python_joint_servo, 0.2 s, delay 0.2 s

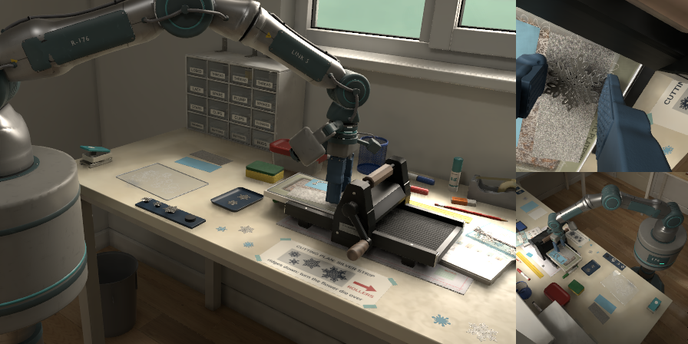R joints 76 64 56 -4 62 -140, 191 -700 79, -7 3 -100, -91 41 8, 49. Torso joints 258. Base. Camera -864 -586 558, 93 5 -38, 7 -100 4
arm.servo_j([1.325, 1.120, 0.984, -0.066, 1.082, -2.435])
arm.gripper.move(0.049)
torso.move(0.258)
base.move(0.000, 0.000, 0.000)

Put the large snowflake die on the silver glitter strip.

arm.servo_j([1.327, 1.128, 0.977, -0.067, 1.079, -2.436])
arm.gripper.move(0.047)
